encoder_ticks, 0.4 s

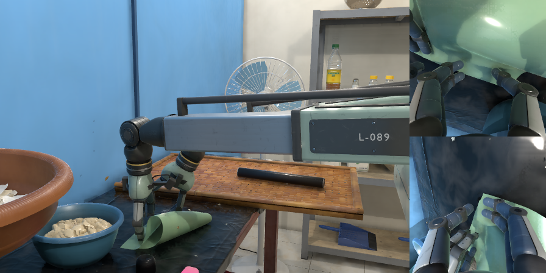R joints -6 81 156 4 -51 163, 736 -86 23, 49 11 -86, -80 -33 -50, 15, tips 0 -17 145, 12 17 147, -12 14 146. L joints -10 85 257 6 -82 -61, 720 23 21, 3 -11 -99, -33 94 -12, 49, tips 0 33 145, 12 -33 147, -12 -32 147. Torso joints 563. Camera 256 807 415, 35 -92 -18, -93 -36 0
1982,2971,156,2098,1466,3900,15,0,-17,145,12,17,147,-12,14,146,1931,3014,257,2116,1115,1351,49,0,33,145,12,-33,147,-12,-32,147,563

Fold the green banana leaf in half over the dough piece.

1982,2966,157,2097,1470,3902,22,0,-17,145,12,20,148,-12,25,149,1926,3012,265,2113,1069,1136,50,0,36,146,12,-33,147,-12,-32,147,562
